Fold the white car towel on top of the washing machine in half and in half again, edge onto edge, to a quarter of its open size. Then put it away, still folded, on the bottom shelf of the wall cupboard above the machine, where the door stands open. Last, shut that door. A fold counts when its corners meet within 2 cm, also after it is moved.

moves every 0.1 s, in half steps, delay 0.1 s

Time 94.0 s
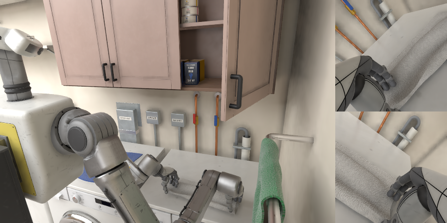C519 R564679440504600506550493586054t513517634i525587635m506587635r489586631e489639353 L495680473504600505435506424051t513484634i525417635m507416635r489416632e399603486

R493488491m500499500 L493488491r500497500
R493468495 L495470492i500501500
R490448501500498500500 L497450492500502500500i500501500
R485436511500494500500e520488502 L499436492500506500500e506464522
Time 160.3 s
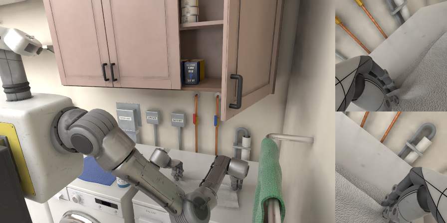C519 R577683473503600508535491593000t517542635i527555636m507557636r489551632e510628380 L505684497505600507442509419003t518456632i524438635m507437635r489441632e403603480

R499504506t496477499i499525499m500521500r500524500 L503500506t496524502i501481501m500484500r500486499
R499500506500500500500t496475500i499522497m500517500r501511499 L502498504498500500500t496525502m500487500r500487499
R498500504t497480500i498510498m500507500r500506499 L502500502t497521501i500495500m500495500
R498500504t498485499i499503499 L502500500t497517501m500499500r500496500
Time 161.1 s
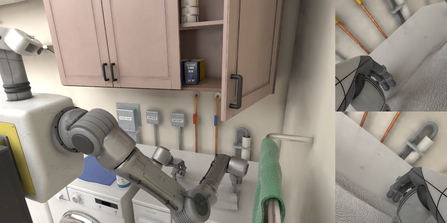C519 R577683476502600507536493593054t512512632i525582635m507582636r489583631e511628384 L507683500504600506442507419051t513485633i525419635m507418635r489418631e406602477

R498500504t500502502 L502500502t500502501
R501500506t501504501 L502500504t500500501
R501500506500500500500t501506501 L502502504t500498501
R499502506t501507501 L503502506500500500500t501495500
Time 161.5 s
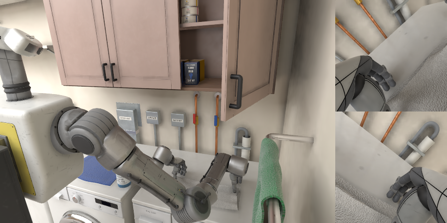C519 R578683477502600506535493593055t512511634i525582635m507582636r489583631e512627385 L508683501504600505442506419054t512488634i525419635m507418635r489418631e407602476

R499502506t501507501 L503500506t501493500
R499502506t501507500 Lt501491500
Rt501507500 L500500500t501491500
Rt501507499 Lt501492500
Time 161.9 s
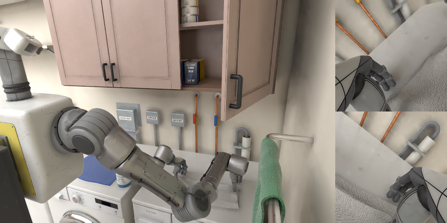C519 R578683478501600506535494593050t513516635i525582635m507582636r489583631e512627387 L509683502503600504442505418051t513485634i525419635m507418635r489418631e408602475

Lt501493500
Rt501505499 Lt501494500
hold
hold
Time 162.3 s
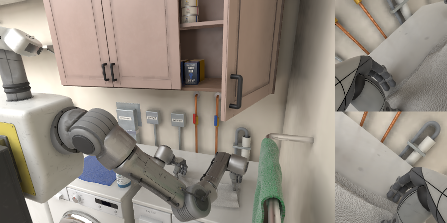C519 R578683479501600506535494593045t514522634i525582635m507582636r489583631e512627387 L509683502503600505442506419044t514478635i525419635m507418635r489418631e408602474

R496490496502502498500t500501500
R493480491504506498500t499496500i500504500m500504500r500504500 Lt500498499
R489478485508510495500t498490500i500507500m500507500r500507500 Lt500499499
R484480479508512495500t498487500i500510500m500510500r500510500
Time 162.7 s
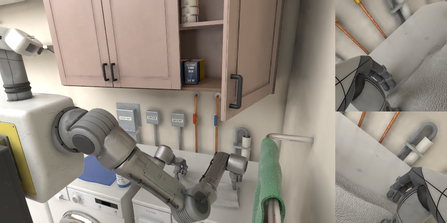C519 R578681478503600507538493592047t514521634i525584635m507584636r489585631e511628385 L509683502503600504442506419043t514477634i525419635m507418635r489418631e408602474

R480486476508512495500t498486500i500511500m500511500r500511500
R479492474510512495500t498488500i500511500m500511500r500511500 Lt500501500
R481500474510512495500t499491500i500508500m500509500r500508500
R484506475508510497500
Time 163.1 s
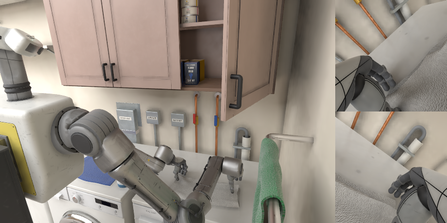C519 R575679473507599513545486588077t511505634i525598636m507597636r489598631e506632378 L509683502504600505442506419043t514478634i525419635m507418635r489418631e408602474

R486512481504506498500i500502500r500502500
R491516489 Lt500502500
R495510494 Lt500502501
hold
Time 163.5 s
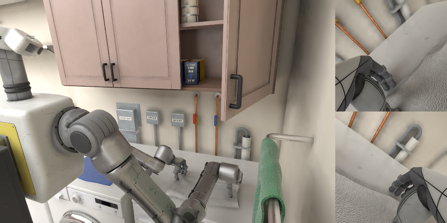C519 R573682470509598515548483586083t511502634i525600636m507601636r488601631e500636374 L509683502504600505442506419043t514478633i525419635m507418635r489418631e408602474

Lt499503501
hold
Rt500498500
Lt499504500
hold
Rt500497500
Rt500500499i500499500m500499500r500498500 Lt499504500
R496502498t501504500i500495500m500495500r500495500 Lt499504501
R496502496502500500500t501508500i500492500m500492500r500491500
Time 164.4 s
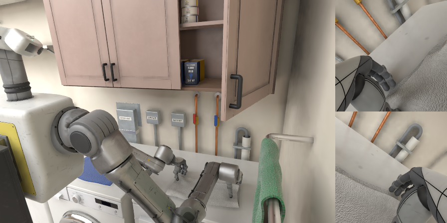C519 R573682470509599514548483586082t511502634i525600636m507601636r488600631e500636374 L509683502504600505442506419045t514479634i525419635m507418635r489418631e408602474

R495502494t502511501i500490500m500489500r500490500
R495502492t500506500i500498500m500499499r500496500
R493502495502500498500t501519499i499491500m500496499r500496500
R493502495t500500499i500498500m500498500
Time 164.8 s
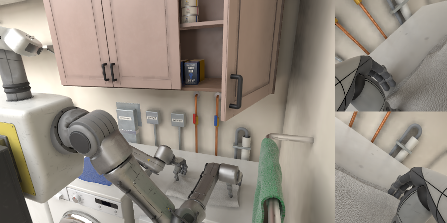C519 R572682469509598515549483586066t512510634i525592636m507593635r489591631e500636373 L509683502504600505442506419045t514480635i525419635m507418635r489418631e408602474

R495504494498500502500t500501500i500497500m500495500
R497504494496500504500t500510499i500494499m500495500r500496500
R498504496492500505500t502523496i499487498m500493499r500494500 Lt500503500
R496506496488500505500t501520497
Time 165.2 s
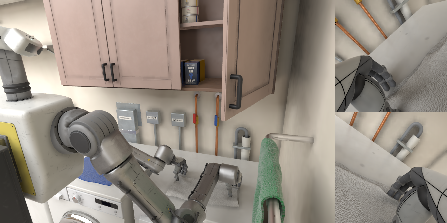C519 R572682468507599513549485586050t514519633i524585635m507587635r489587631e500636372 L509683502504600505442506418046t513480635i525419635m507418635r489418631e408602474

R498504500489500507500t500510499i500493500m500495500r500493500
R500502500489500507500t499500501m500496500r500493500
R498502500490500505500t498497502i501498501r500493500 Lt500502500
R498506498492500503500t499497501m500497500r500494500
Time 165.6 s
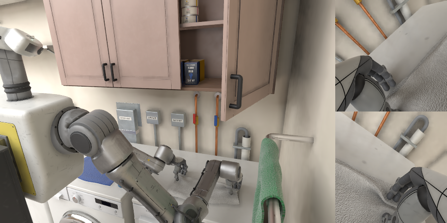C519 R572683468503600505549494587031t516532632i524577635m507582635r489579631e503634375 L509683502504600505442506419046t513480634i525419635m507418635r489418631e408602474

Rt499497501
Rr500497500
Rt499498500
hold
Rt499497500r500499500
Rt499497501i500501500
hold
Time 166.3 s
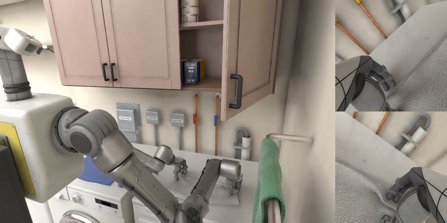C519 R572683468503600504549496587033t515528633i525576635m507580635r489574632e504634376 L509683502504600505442506419045t514480634i525419635m507418635r489418631e408602474

R498504500t498489503i500509503m500507502r500509502
R498504502t495474502i500522503m500522502r500519502
R498506502t495468500i500533500m500527502r500537500
R498508502t495467497i500529498m500527499
R500506502t496472494i500517496r500520497 Lt500502500
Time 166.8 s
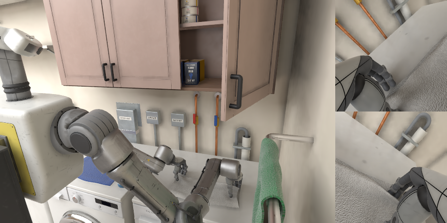C519 R572683468502600503549496587070t512511636i525596638m507598637r489593634e504634377 L509683502504600505442506419045t514480634i525419635m507418635r489418631e408602474

Rt497479493i500506498
R500502500t498487495m500502500
R500500502t499494497 Lt500501500
R500500504t500499500
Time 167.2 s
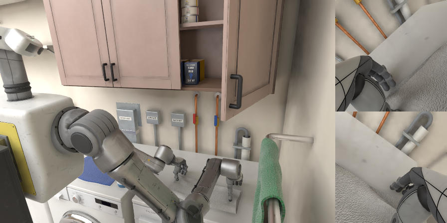C519 R572684469502600502549497587104t508481629i524609636m507613635r489613631e504633378 L509683502504600505442506419046t513480634i525419635m507418635r489418631e408602474

R498502504t500503501
R498502504t501506503
R500502504502500500500t501508503
R501502506t501510504
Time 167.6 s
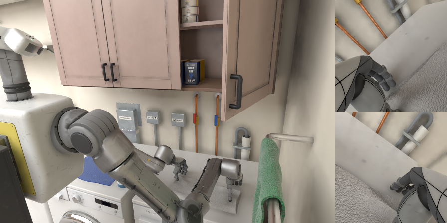C519 R573685470502600502549497587104t507479629i524608636m507613636r489613631e504633379 L509683502504600505442506419046t514480634i525419635m507418635r489418631e408602474

R501502506t501511504 Lt500501501
R500504504t502513505
R500504504t502513505
R500504504t502514505 Lt500501500
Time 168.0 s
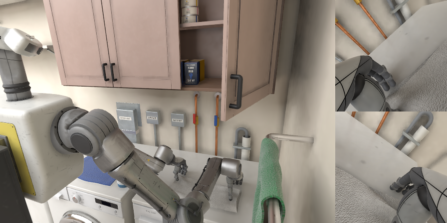C519 R573684471502600502550497587104t508483630i524608636m507613636r489613631e505633380 L509683502504600505442506419045t514480634i525419635m507418635r489418631e408602474

R500504504t502514505 Lt500501500
R500506504t502514504
R500506504504500498500t502514504
R499506506
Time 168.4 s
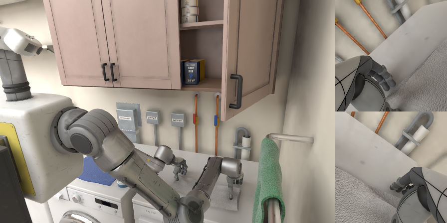C519 R574684472502600502550498587104t508487632i524608636m507613636r489613631e506632381 L509683502504600505442506419045t514479634i525419635m507418635r489418631e408602474

R499506506t502513504
R499506506
R500506504
hold
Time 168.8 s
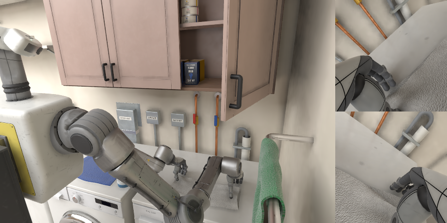C519 R574684473502600502550497587104t509490633i524608636m507613636r489613631e506632382 L509683502504600505442506419045t514479634i525419635m507418635r489418631e408602474

R498504500
hold
hold
hold
R498498504t501505501i500503499m500498499r500498500
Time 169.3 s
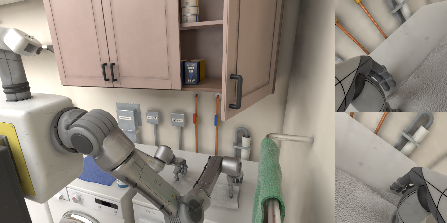C519 R574684473502600502550497587102t509492634i524608636m507613636r489613631e506632383 L509683502504600505442506419045t514479634i525419635m507418635r489418631e408602474

R501492508504498500500t501504500i500500499m500495499r500495500 Lt500502500
R501490510504496500500t501504500i500499500m500495500r500494500
R501490508504496500500t501503499i501500499m500494500r500494500
R501492506502496500500t501504500m500494500r500494500
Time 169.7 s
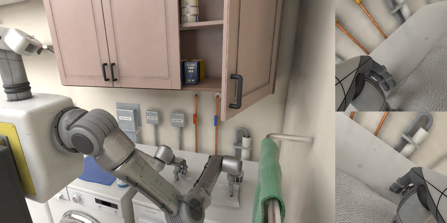C519 R575683474502600503549497587095t510496634i524605637m507609635r489609631e507632383 L509683502504600505442506419046t513480634i525419635m507418635r489418631e408602474

R500494504502496500500t501505500i501504498m500495500r500494500
R500496504500494500500t501506500i500507498m500495500r500494500
R501498506t501505500i500509497m500494500r500494500 Lt500500501
R503498506500496500500t501505500r500494500
